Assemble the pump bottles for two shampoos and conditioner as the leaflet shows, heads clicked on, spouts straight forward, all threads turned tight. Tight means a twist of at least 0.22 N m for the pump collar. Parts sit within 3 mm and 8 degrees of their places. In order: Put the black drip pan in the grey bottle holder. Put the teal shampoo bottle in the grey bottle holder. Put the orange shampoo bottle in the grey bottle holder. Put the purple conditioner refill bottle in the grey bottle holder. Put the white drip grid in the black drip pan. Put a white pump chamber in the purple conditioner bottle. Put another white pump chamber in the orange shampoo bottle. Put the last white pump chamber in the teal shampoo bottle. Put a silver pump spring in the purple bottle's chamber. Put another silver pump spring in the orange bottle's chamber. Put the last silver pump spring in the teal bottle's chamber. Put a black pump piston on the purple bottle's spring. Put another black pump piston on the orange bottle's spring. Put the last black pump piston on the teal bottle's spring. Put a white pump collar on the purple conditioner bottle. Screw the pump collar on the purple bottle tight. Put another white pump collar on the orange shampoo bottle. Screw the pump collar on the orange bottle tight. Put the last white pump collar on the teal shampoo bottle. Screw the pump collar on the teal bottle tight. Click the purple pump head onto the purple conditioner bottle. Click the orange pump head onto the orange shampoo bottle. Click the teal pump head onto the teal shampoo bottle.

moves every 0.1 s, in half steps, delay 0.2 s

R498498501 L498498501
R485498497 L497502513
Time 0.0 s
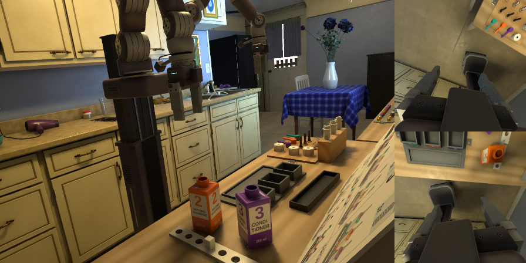C513 R493531425500600500454500411094e473414454 L578514570499600500453500411094e530406574

R466498489 L494506531
R440498479 L490510554
R415498474 L485514577
R396498476 L476518588
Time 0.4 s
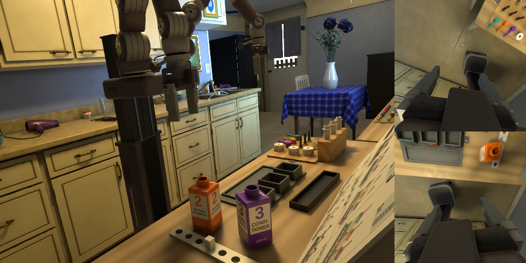C513 R484531421501600500454500411094e469413452 L577516578499600500453500412094e530406577

R390498481 L471520595
R386498489 L464522596
R385500498 L460522594
R389500505 L455522590
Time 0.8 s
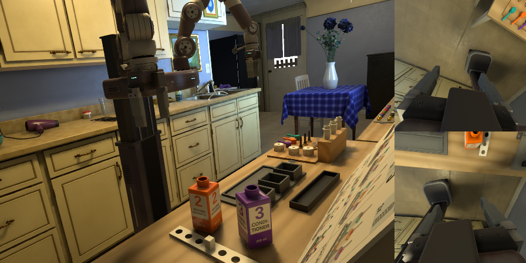C513 R463531417501600500454500411094e456412449 L571520595499600499453499411094e530407587

R391498511 L448522588
R407498516 L442522585503498497500
R431498517 L436524580
R460500511 L435522573
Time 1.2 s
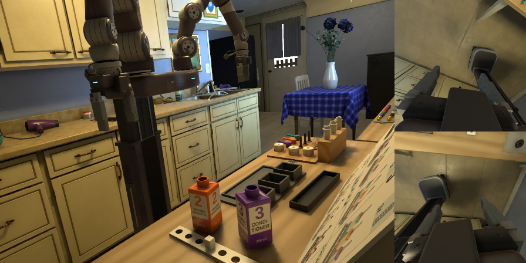C513 R439531420501600499454500411094e442411450 L559526615501600499454499411094e527408598

L435522565
R498500501501500502500 L443518551
L456514535
L472508520
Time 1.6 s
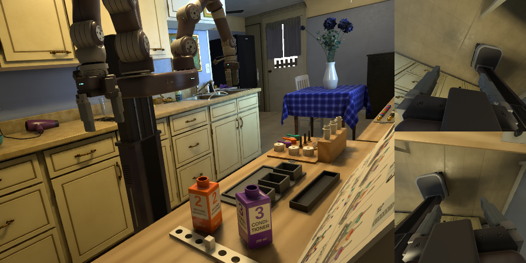C513 R436531421500600500454500411094e440411450 L547530627501600499454500411094e523410607

hold
L497498503501500502500
L500498500
hold
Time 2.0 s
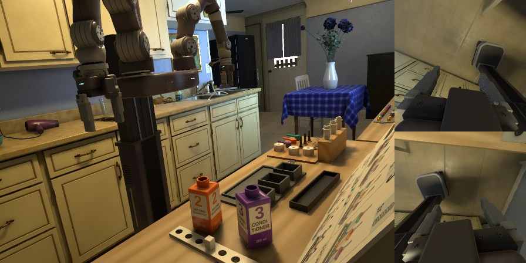C513 R436531421500600500454500411094e440411450 L544531629500600500454500411094e521410609

B503498497
B512494491
B523487483
B534480474
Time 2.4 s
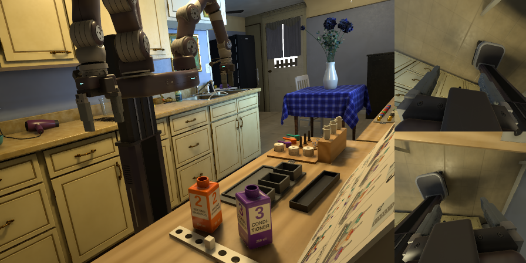C513 R435530420500600499453500412094e440411448 L545531627500600499453500412094e524410606

B542475467
B549472462
B553469458
B554468457
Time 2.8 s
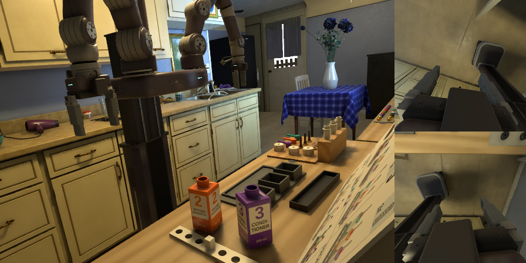C513 R435531404500600500445500417094e442411433 L564531600500600500445500416094e540410582

B552469458
B548471462
B543475467
B534481474
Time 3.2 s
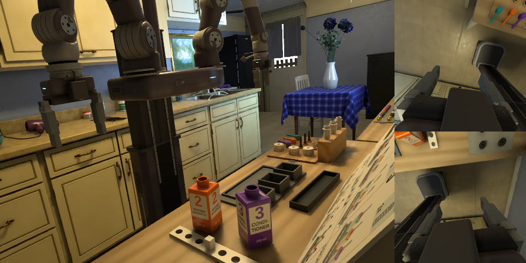C513 R431531385500600500435500424094e441411413 L584531564500600500435500424094e557410549

B523487482
B512493491
hold
hold
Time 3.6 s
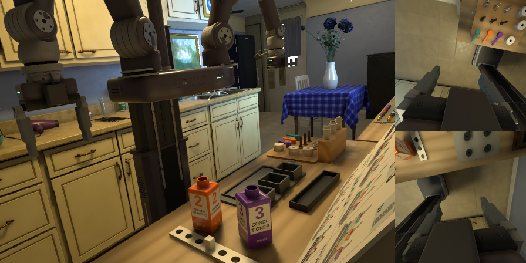C513 R429531375500600500431500428094e440411404 L591531545500600500431500428094e563410533

hold
hold
hold
hold
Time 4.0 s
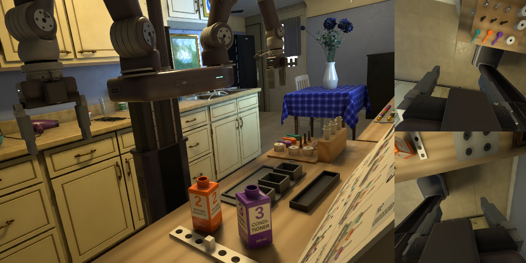C513 R429531377500600500431500428094e441411404 L591531547500600500431500428094e564410533

hold
hold
hold
L498486492500498500500
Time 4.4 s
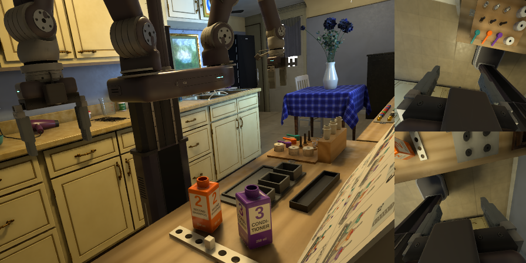C513 R429531376500600500431500428094e441411404 L591531546500600500431500428094e564410533

L495478475500492500500
L488488443500484500500
L483506415500476500500
L481518401500472500500
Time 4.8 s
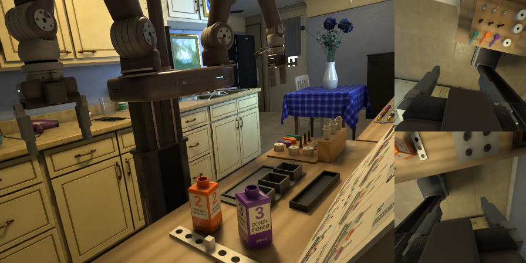C513 R429531377500600500431500428094e441411404 L590528540500600500436500423094e561408528

L480524396497470501500
L481528394497468501500
L481530394497468501500
L479532393496468499500
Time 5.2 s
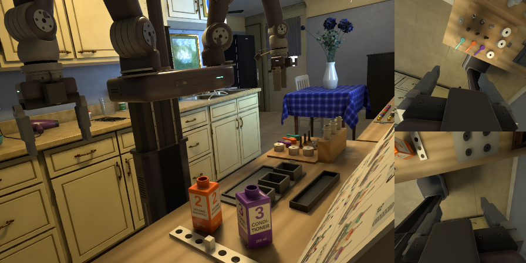C513 R429531376500600500431500428094e441411404 L586533519500600501454501411094e564409516

L478532395496470499500
L478532395497470501500
L479532393497470501460
Re498500499 L481530394498470499460e488532416
